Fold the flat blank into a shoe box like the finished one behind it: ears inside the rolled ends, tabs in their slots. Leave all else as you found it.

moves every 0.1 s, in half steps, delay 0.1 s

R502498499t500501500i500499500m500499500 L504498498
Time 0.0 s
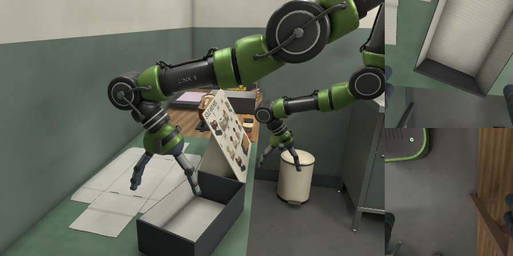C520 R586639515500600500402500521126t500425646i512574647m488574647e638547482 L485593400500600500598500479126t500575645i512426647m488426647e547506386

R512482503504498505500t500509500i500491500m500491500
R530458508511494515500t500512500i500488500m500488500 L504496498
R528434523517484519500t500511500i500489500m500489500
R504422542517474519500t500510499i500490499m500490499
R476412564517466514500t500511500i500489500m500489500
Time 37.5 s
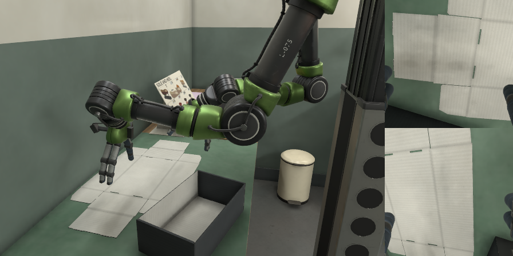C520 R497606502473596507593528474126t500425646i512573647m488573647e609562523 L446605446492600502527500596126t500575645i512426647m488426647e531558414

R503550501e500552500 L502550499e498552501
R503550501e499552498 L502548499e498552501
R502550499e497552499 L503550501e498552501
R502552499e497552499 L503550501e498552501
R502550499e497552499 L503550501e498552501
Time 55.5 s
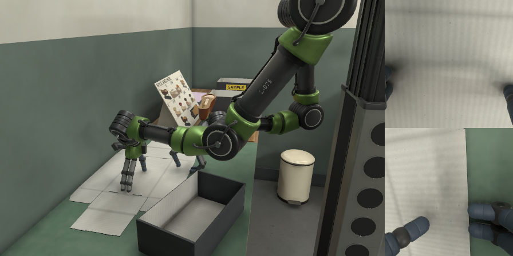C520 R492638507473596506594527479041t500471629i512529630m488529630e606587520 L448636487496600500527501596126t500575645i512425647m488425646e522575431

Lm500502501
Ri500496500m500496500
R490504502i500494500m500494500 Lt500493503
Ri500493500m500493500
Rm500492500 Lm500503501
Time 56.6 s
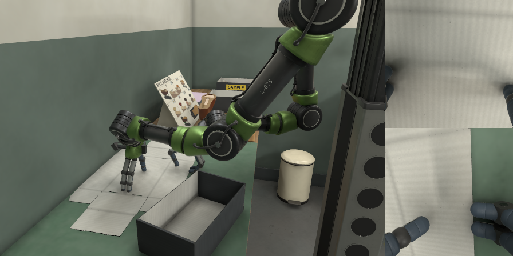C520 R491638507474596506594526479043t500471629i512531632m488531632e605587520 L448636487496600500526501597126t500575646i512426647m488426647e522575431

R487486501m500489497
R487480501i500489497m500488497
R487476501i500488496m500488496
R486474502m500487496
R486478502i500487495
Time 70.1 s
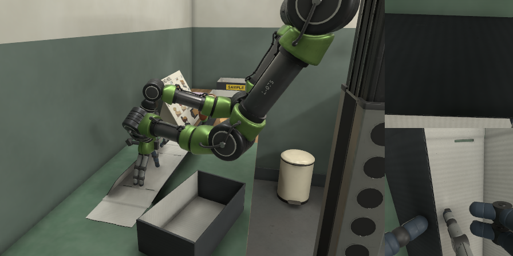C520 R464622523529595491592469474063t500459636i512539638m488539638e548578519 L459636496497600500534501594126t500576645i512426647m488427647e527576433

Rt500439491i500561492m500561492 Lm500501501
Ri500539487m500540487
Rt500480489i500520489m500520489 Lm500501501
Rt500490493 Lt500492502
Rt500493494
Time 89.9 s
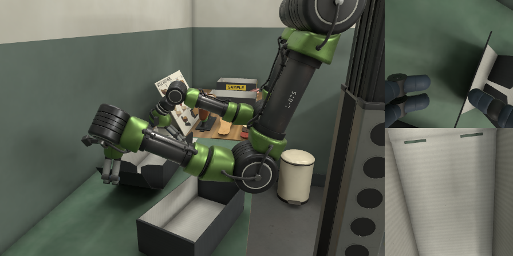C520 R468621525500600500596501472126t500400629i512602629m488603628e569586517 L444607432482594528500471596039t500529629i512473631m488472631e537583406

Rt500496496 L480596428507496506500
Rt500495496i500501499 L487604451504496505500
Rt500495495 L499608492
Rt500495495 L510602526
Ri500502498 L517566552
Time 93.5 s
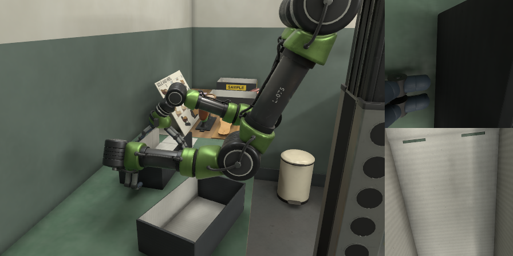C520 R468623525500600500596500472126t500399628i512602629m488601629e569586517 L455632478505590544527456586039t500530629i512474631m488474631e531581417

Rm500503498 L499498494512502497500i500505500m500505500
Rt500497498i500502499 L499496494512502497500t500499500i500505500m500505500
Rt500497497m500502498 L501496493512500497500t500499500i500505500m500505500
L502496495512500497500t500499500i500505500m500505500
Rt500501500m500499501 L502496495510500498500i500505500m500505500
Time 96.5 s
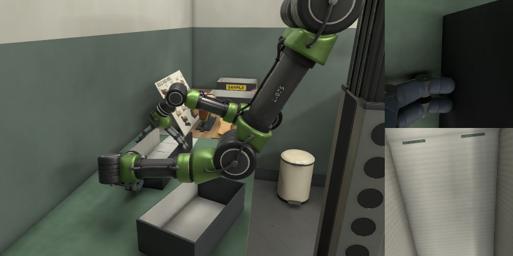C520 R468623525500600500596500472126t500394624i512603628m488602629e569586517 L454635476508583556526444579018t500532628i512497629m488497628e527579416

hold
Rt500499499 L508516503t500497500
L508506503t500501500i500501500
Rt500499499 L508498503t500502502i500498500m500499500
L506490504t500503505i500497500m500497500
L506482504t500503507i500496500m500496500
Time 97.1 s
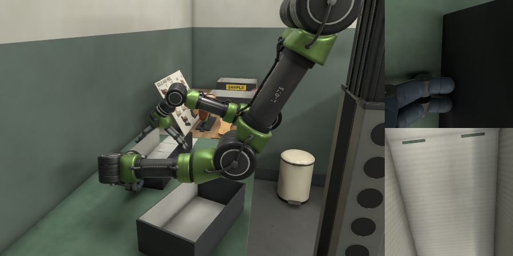C520 R468623525500600500596500472126t500396626i512603628m488602628e569586517 L454634476509583555526445579022t500535629i512496629m488496629e528580416

R503500501 L505474502498500501500t500507511i500487500m500487500
R504494505t500501500 L505450502491500504500t500512514i500474505m500472506
R507484510500502500500 L503424503480500509500t500517512i500472509m500472509
R509470520500506500500 L503400507469498514500t500510505m500479508
R511456528500510500500t500497497i500501499 L506390508464496516500t500503500i500489504
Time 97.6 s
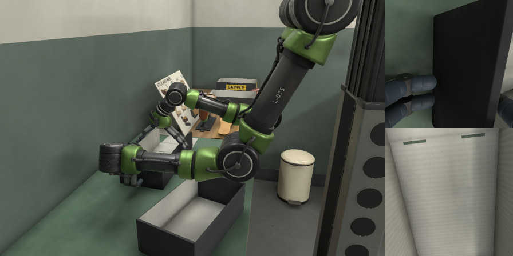C520 R468622526500600500596500472126t500400629i512602628m488602629e569586517 L455625477507587549527451583065t500551647i512470636m488469636e531581417

R515440539500514500500 L509402509465496514500t500496498m500496501
R516432545500516500500t500496497i500501500 L505422506472496511500t500495499
R514446535i500501500m500501500 L502454504483498506500t500494500i500499500
Ri500499501 L501478502t500495499
Lt500495497
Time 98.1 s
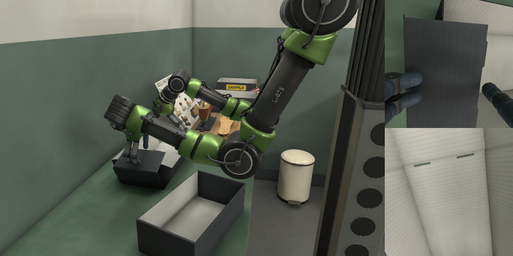C520 R471610534500600500593500463126t500397627i512604628m488603628e568585519 L455608478498595530528472592067t500547646i512463638m488462638e531581420

Ri500499500 Lt500495495
R502498499m500499500 Lt500495493
Lt500494500i500504499m500504499
Lt500485499i500511498m500511498
Lt500499499i500501500m500501500
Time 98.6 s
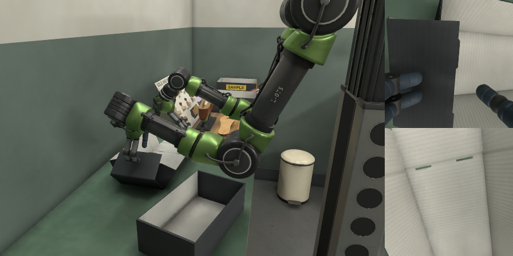C520 R471610534501600500593500463126t500397626i512602629m488602629e567585519 L455607478498596529528472592057t500538641i512464638m488464638e531581420

R500498500 Lt500503496i500496501m500496501
hold
hold
hold
R483500492497500493500 L531474501494500501500t500497494i500504494m500503494
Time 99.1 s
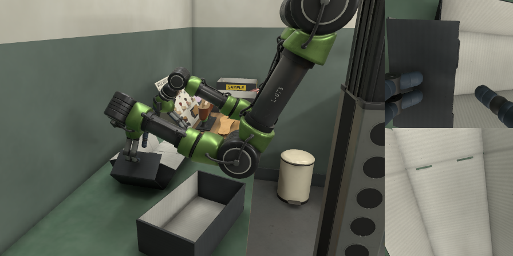C520 R471609534501600500593500463126t500397626i512602629m488602629e567585519 L455608478498596529528472592059t500538637i512463638m488463638e531581420

R462502484493498485500 L563456502486498502500t500490492i500505493m500509492
R452504480491496480500 L596462505479496503500t500495494i500505494m500504494
R456506480493496479500 L613488508477492502500t500496497i500504497m500504497
R466508483494496483500 L624518512477488502500t500498499i500504499m500503499
R474508486496496486500 L628538517477484502500t500496498i500504499m500503499
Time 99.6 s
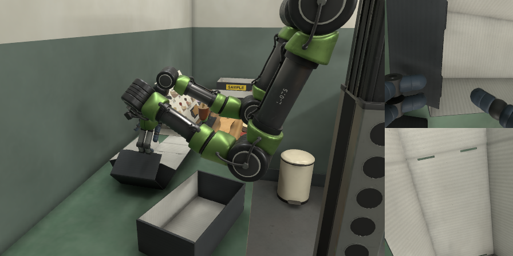C520 R464610532511599496593489465126t500397626i512602629m488602629e556582520 L468602479496598520527482595045t500532630i512469631m488469631e540584420

R482510489496496491500 L626554517477484504500t500498500m500502500
R489512490496496491500 L618566519481484502500t500496498i500503499m500503499
R492520493497496493500 L593582522486488502500t500500501i500501500m500501500
R494528492497494493500 L565596523
R495534494498494495500 L539608522i500499501
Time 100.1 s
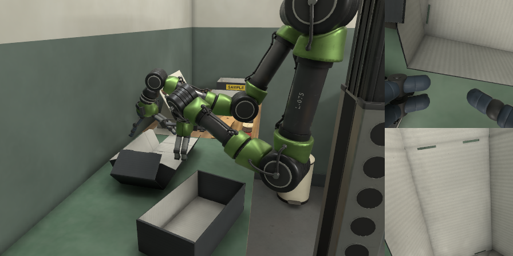C520 R460614529520598493593479469126t500397626i512602629m488602629e548578520 L495616483493600502515499599038t500528629i512473630m488473630e561588412

R498532495 L523610518t500501500m500499500
R506526495499498498500 L508582512
R515516493 L495548509
R531510490 L475518509
R544506487500500500500 L459508512500498500500
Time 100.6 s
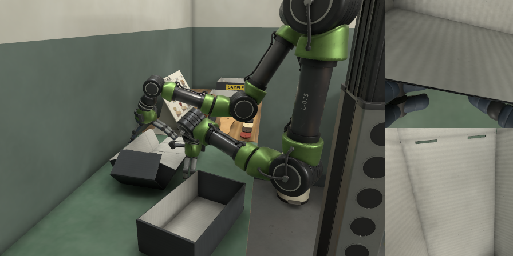C520 R460620528523597493593476471126t500397626i512602629m488602629e549579519 L498634486493600502515499599040t500529630i512472631m488472630e563588411

R552506485 L449502514
R552504485 L449500514
R542504490500500500500 L461500511
R528502494502500504500t500501501 L476498506
R516500497504500514500 L488498503
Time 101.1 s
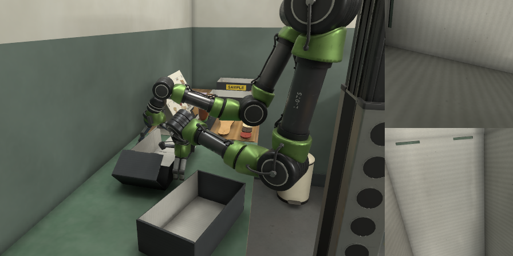C520 R469620525522597493593477471126t500397626i512602629m488602629e557582518 L489635489493600501514500599040t500529629i512472631m488472630e557587416

R509496500509500525500
R505494502510500533500 L500498500t500499500
R502494504510500533500 L505490496502502499500
R500496504506500524500 L510458484506506499500
R496500502 L517422470510510498500
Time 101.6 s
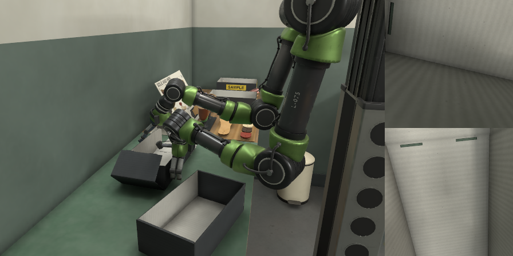C520 R471620526503600499595496470126t500397627i512602629m488602629e570586517 L487634489493600502515499599039t500528629i512472631m488472630e556587416

R495502502 L512402453514512498500
R494504501501500502500 L501400438518514496500
L482416416523514496500t500501500
L465432397526512495500
R500504500 L450450389529510496500
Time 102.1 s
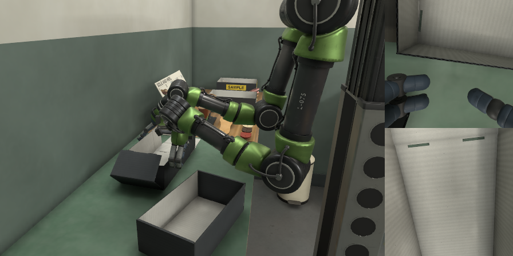C520 R470620526500600500595500470126t500397627i512602629m488602629e570586517 L488617479495599514523488597039t500528629i512472631m488472630e558588413

L440466391528508494500
R502506499t500500499 L431482410526506495500
R502506499 L420500431525504493500
Ri500501499 L405516455525504493500
L390528471525502493500
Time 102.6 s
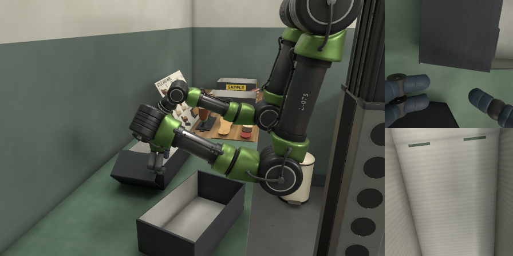C520 R469621526500600500595500470126t500400629i512602629m488602629e570586517 L473610458501593537527465589040t500529630i512472631m488472630e548586411

Rt500496496m500501499 L379538489524502494500
Rt500495495 L382544501520500495500
Rt500494495 L417534507
R503504501t500493494
L492504501501500502500
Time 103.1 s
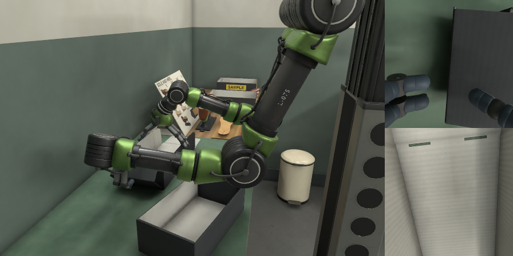C520 R469621526500600500595500470126t500399628i512602629m488602629e570586517 L450618456506586550527450583040t500529630i512472631m488472630e529580410

Rt500496496
hold
Rt500497497
L502502504502500499500
R506500499i500502499 L506512513507500497500
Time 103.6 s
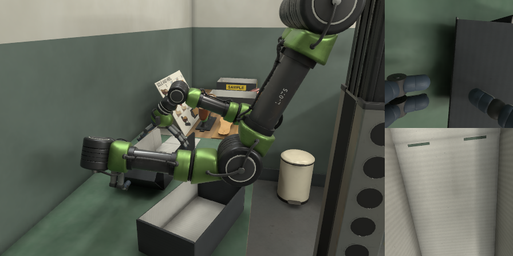C520 R469621526500600500595500470126t500396626i512602629m488602629e570586517 L450618456505586550527450582040t500529630i512472631m488472630e529580410

R512500497t500498498 L511522524514502496500
R514500496i500501500 L515522537515504495500
R512500497t500499499i500498501 L518516545512504497500
R508500499 L518506549508502499500
Rm500502499 L517500552503502501500
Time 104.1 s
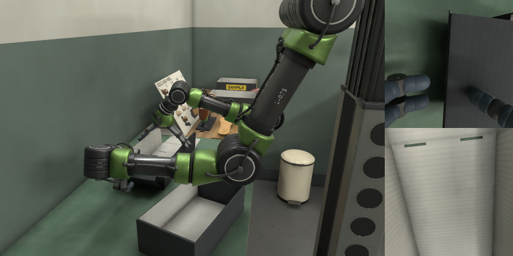C520 R471621525500600500595500470126t500395625i512604627m488602629e572586517 L452621462509582557527443578040t500529629i512472631m488472630e528580411

Rt500501500i500499500 L517490552495500502500
Rm500500501 L517486552485500505500
Rt500501500i500501499m500498501 L518484549473498508500
Rt500498498 L517488547463498510500
R502504499t500496497i500503498 L517490547457496513500i500501499
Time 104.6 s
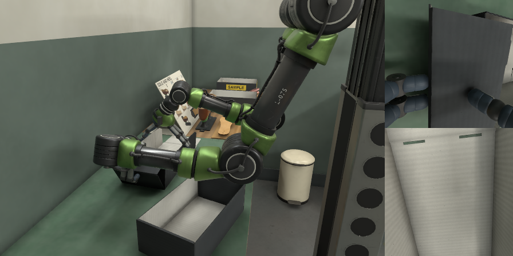C520 R471621525499600500595501470126t500400629i512600630m488603629e572586517 L455619473506587550529451582039t500528629i512472631m488472630e532581416

R502506499t500495496i500503498 L517496543456496513500t500501501
R503508501 L514506535465496509500t500501501
R503510501i500499500 L510520526477498504500t500500501
R502510499i500499501 L507536515495500498500
R502510499t500502501 L504552505507500497500t500501502i500501500
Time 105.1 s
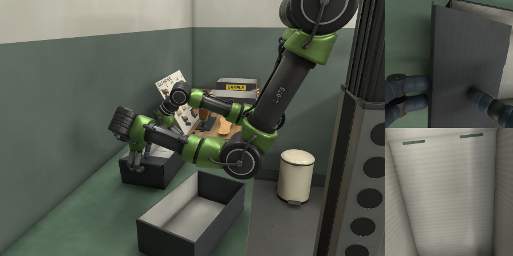C520 R471622526499600500595501470126t500394624i512602629m488601629e573586517 L457619480500596527529474592040t500528628i512471630m488471630e533581420

Rt500502502 L503568497513500494500i500501500m500501500
Rt500502502 L500580489510500493500t500499502i500503500m500503500
L498590481498500496500t500497503
Rt500502502 L498596477485500500500
Rt500503503 L498598477478498501500
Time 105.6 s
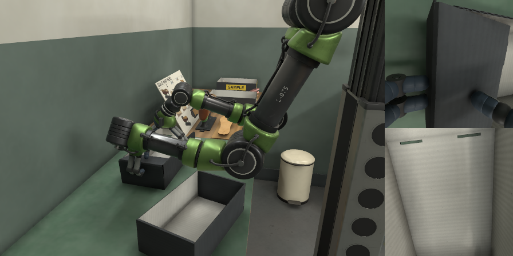C520 R472622525498600500595502470126t500394624i512603629m488601629e573586517 L457621480503592539530462588042t500531624i512472630m488472630e532581419

R490506502499500498500t500504503 L493506503501500497500t500494503
Rt500505504
Rt500505504 L493508508
hold
hold
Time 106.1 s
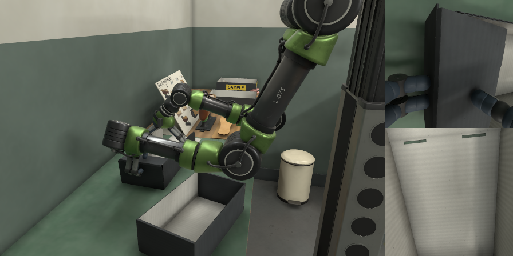C520 R471623526498600500596502471126t500398628i512603628m488602629e573587517 L455621480504591542529459586041t500532627i512473630m488473630e531581418

R508494499m500501499 L509500500503500501500m500501499
R509488496t500501500i500498501 L512492501510500498500
R507484497t500499500 L511490500514500496500i500502499
R505486498t500498498 L509488500m500503499
R505490498t500498498i500501499 Li500503499
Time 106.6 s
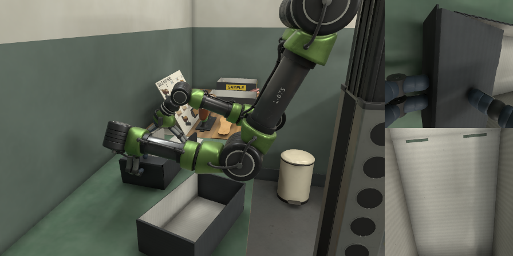C520 R472621525499600500596501470126t500400629i512601629m488601629e573587517 L457620481505589545529455585039t500528628i512472630m488472630e532582418

Rt500499499m500501499 Lt500498500
L503498503498500501500
Rt500498498 L504500505496500502500m500502500
R500502500 L506498508492500501500t500499500i500501500
R501504502 L509498509488500503500m500501500
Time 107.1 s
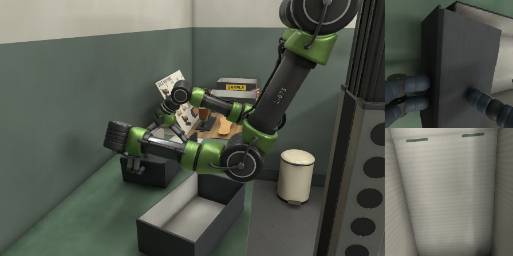C520 R472620525499600500596501471126t500397627i512601629m488601629e573586517 L457619481505589546529455584037t500527628i512473630m488472630e533582418

R503504501
Rt500498498 L506498504495500502500t500500501i500501500
hold
Rt500497498 Lt500502501i500499500m500499500
hold
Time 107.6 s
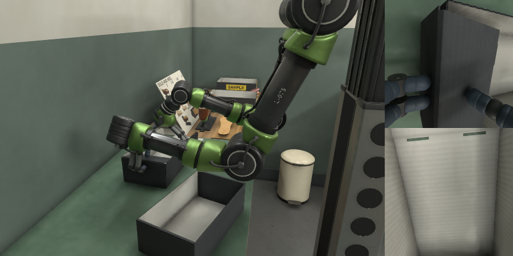C520 R472621525499600500596501471126t500398628i512601629m488601629e574587517 L458619482504591542530459586037t500527629i512473630m488473631e533582418

Rt500498498 Lt500502500
hold
Rt500501501i500502499m500502499 L503500501m500501500
R503500501
Rt500502501
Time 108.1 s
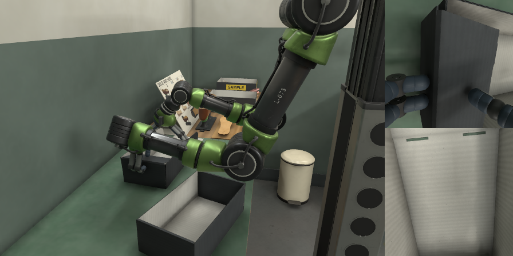C520 R472621525499600500596501471126t500395625i512603628m488603628e573587517 L458619482504591542530459586040t500529629i512472630m488472631e533582418

Ri500499501m500499501
Rt500502501
Ri500498501m500498501
L503498501
R503504501 L503498503496500502500
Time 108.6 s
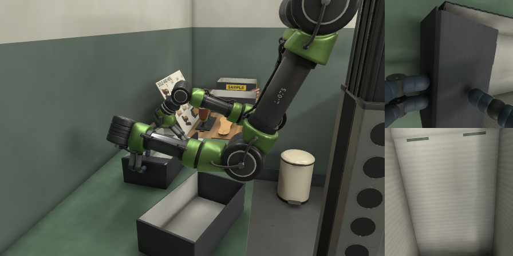C520 R472621525499600500596501471126t500400629i512602629m488602629e574587517 L458619482504591542530459586040t500529629i512472630m488472631e533582418

R503508501t500497497 L505500506488500503500
R503512501m500501499 L507504506480500505500
R503514501t500496496 L509510505474500505500
Rt500495496i500501499 L509522500477500504500m500501500
Rm500502499 L505536498491500500500
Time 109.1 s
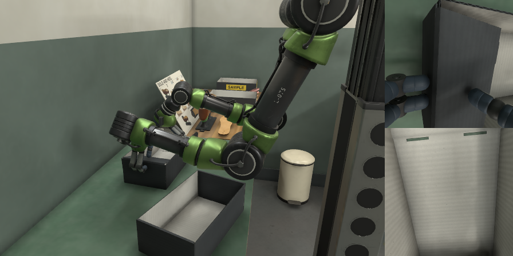C520 R472622525498600500596502471126t500399628i512601629m488601629e574587517 L459620483501595531531470590040t500529629i512472630m488472631e534582420

Rt500496497 L501546493505500498500
R502508499 L497550488514500496500
Rt500502502 L497548484
Rt500504503i500502498m500498501 L495546480498500501500
Rt500505504 L495536480492500501500
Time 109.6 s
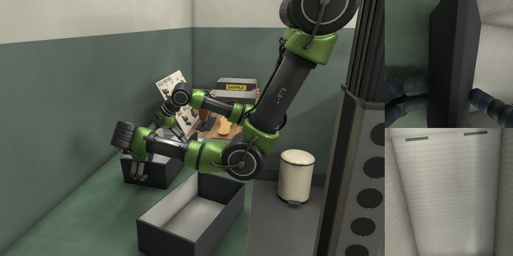C520 R472622525499600500596501471126t500392622i512602629m488604627e574587517 L459630481503594533530467590040t500529629i512472630m488473631e534582419

Rt500505503m500498501
Rt500502501
Rt500499499
Rt500496496
Rt500496496
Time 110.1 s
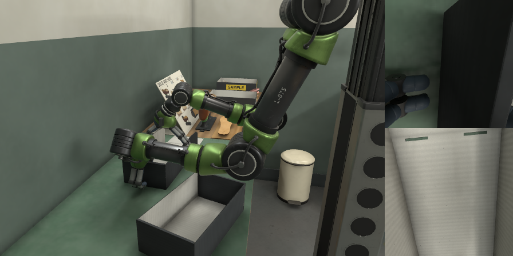C520 R472622525499600500596501471126t500400629i512602629m488601629e574587517 L458633479503595530530471591040t500529629i512472630m488473631e534582419

Rt500496496i500503498 L502500499496500502500i500505500m500505500
Rt500494495m500501499 L502500499493498503500
L502500499491498504500i500505500m500505500
Rt500494494i500499500 L502500499491498504500i500505500m500505500
Rt500495496i500498501m500501499 L502500499493500503500i500505500m500505500
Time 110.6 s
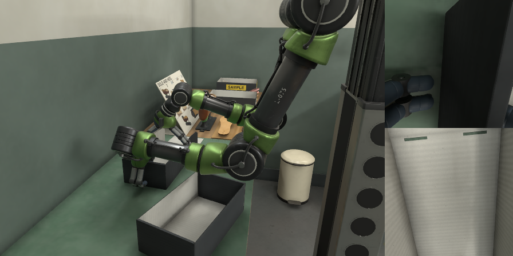C520 R473623525499600500596500471126t500398628i512605627m488602629e574587517 L458633478500597525530476592034t500529629i512477630m488478631e534582419

Rt500495495i500498501 Li500505500m500505500
Rm500502498 Li500505500m500505500
Li500505500m500505500
Rt500498498 Li500505500m500505500
L502498499i500505500m500505500
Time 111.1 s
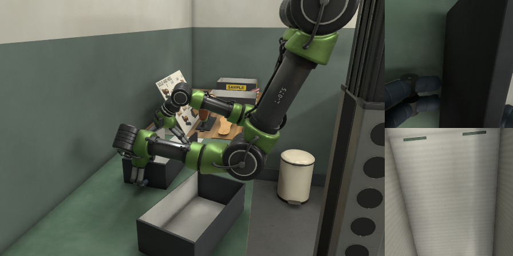C520 R473623525500600500596500471126t500397627i512601629m488602629e574587517 L458634478500597524531478593027t500529629i512484630m488485631e535582420

Ri500502498 Li500505500m500505500
Rm500503498 L502496499i500505500m500505500
L502496499i500505500m500505500
Rt500499499i500503498m500502498 Li500505500m500505500
Li500505500m500500499
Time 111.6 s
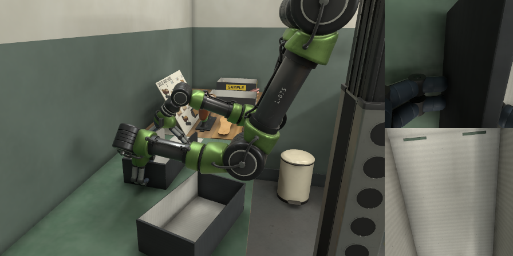C520 R473623525500600500596500471126t500395625i512603628m488605627e574587517 L458633478500597524531478593021t500529629i512491631m488491632e535582420

R500502500501500502500t500500499m500499501 Lt500496498i500502498m500503497
Rt500501500 Lt500488495i500507495m500508495
Ri500498501m500499500 Lt500481490i500511491m500512492
Ri500497502 Li500512491m500513492
Rt500496496m500498501 L502496504500500500500t500489495i500514492m500515492
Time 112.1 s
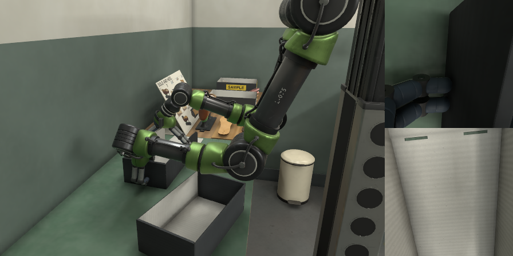C520 R472623526499600500596501471126t500400629i512604627m488603628e574587517 L458633478500597524531478593005t500517624i512495628m488495629e535582419

Rt500495496 Lt500492498
Rt500495495m500501499 L502496504507500497500i500514493
Rt500496496 L503498503523502492500t500491496m500514491
Rt500497497m500502498 L503500501534502489500t500489494i500515490m500516490
L502502499543504487500t500488494
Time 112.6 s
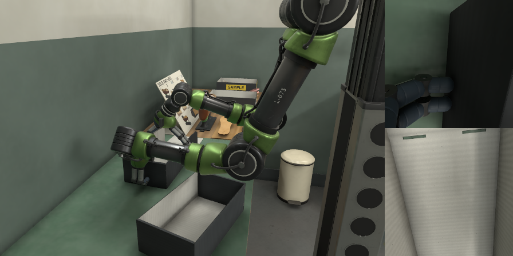C520 R472623526499600500596501471126t500398627i512602629m488601629e574587517 L458634478503595532530468590005t500518627i512496630m488496630e534582418

Rm500502498 L502504499539502489500
Rt500497497 L503506501531502490500
Rm500503498 L503508501521502493500
L503514501515502495500
Ri500502498m500502498 L503520501
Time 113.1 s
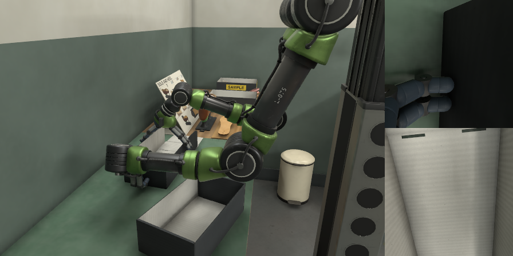C520 R473622525499600500596501471126t500396626i512602629m488604627e574586517 L458634478509587548529452582007t500521628i512496630m488496630e531581417

Rt500498498 L503526501
R500506500m500499500 L502530499t500483489i500514492m500515491
Rt500499499 L502534499509500496500
hold
Ri500503498
